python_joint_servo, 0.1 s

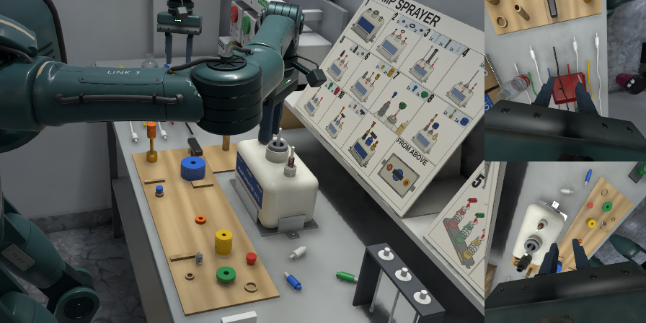R joints 95 27 -90 84 -86 93 -75, 512 -112 230, -1 0 -100, -74 -67 1, 28. L joints 108 65 -117 84 107 -82 80, 471 410 184, -6 -13 -99, -91 42 0, 40. Torso joints 409. Base. Camera 119 -933 689, 33 80 -50, 94 -35 7
right.servo_j([1.654, 0.470, -1.567, 1.463, -1.494, 1.627, -1.309])
right.gripper.move(0.028)
left.servo_j([1.883, 1.133, -2.034, 1.461, 1.868, -1.430, 1.401])
left.gripper.move(0.040)
torso.move(0.409)
base.move(0.000, 0.000, 0.000)

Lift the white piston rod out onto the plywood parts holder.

right.servo_j([1.650, 0.266, -1.567, 1.194, -1.508, 1.623, -1.375])
left.servo_j([1.867, 1.121, -1.985, 1.560, 1.959, -1.467, 1.441])
